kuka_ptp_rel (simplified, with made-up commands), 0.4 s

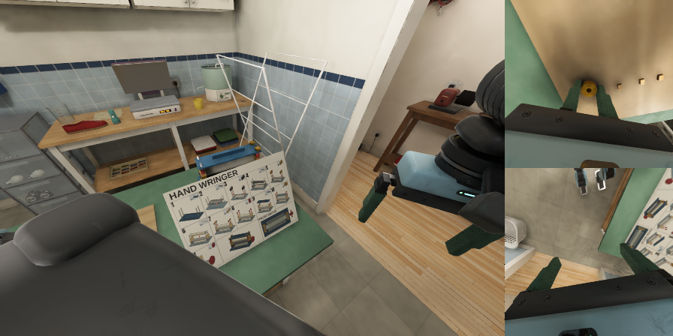R joints 102 29 -62 116 -76 115 -90, 346 -116 1193, 0 0 -100, 0 100 0, 110. L joints 117 116 -138 45 -70 62 -135, -50 831 844, -1 0 -100, -88 -47 1, 29. Torso joints 504. Base. Head 27 40. Camera 107 39 1439, 68 35 -64, 45 -89 0

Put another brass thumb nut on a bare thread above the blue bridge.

R: PTP_REL {A1 -0.02, A2 0.08, A3 0.03, A4 0.06, A5 0.02, A6 -0.01, A7 -0.01}
L: PTP_REL {A1 -3.73, A2 0.42, A3 3.48, A4 2.14, A5 0.06, A6 0.40, A7 0.95}
L: GRIP(16.2)
